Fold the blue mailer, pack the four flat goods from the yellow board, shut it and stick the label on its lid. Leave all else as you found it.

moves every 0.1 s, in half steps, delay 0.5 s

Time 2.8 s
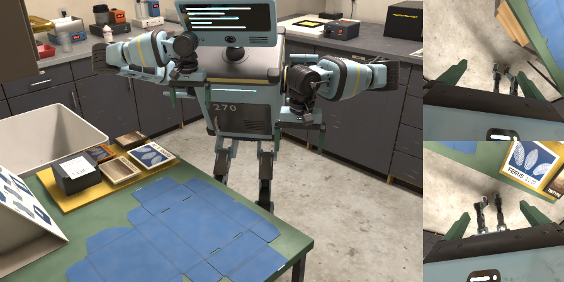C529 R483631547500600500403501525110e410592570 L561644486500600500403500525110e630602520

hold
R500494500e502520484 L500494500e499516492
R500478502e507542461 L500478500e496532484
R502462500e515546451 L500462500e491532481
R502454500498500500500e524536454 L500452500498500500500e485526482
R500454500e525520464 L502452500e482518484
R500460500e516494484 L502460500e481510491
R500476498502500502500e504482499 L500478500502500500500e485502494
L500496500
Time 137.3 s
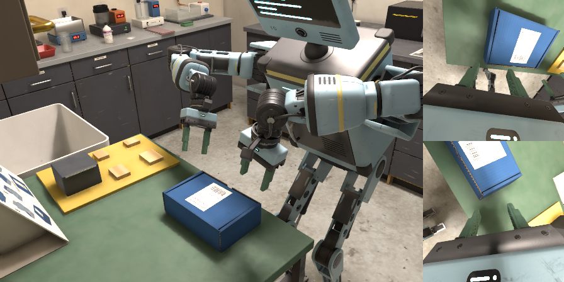C529 R483650505487582444415462464060e471606611 L526638443483597518435475572060e611578421

hold
R500502500
hold
R500502500
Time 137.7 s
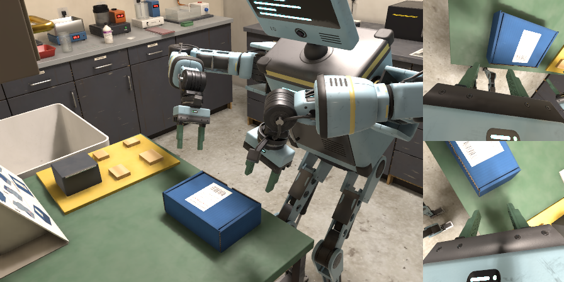C529 R482649506491583445413466464060e471606612 L527637441482597519435474572060e613578420

hold
hold
hold
hold
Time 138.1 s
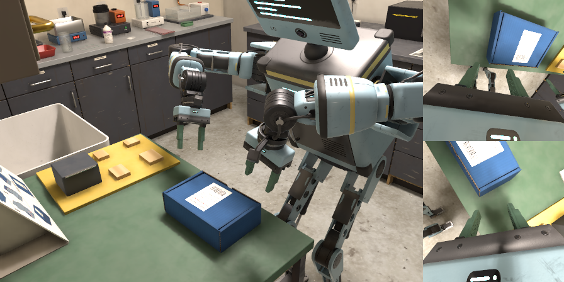C529 R482650506491583445413466464060e471606612 L527637441483597519435474572060e613578420

hold
hold
hold
hold
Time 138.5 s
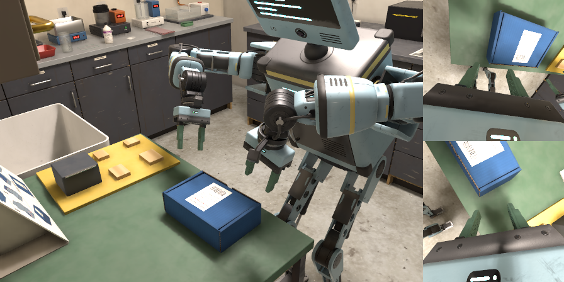C529 R482650506491583445413466464060e471606612 L527637441483597519435474572060e613578420

done
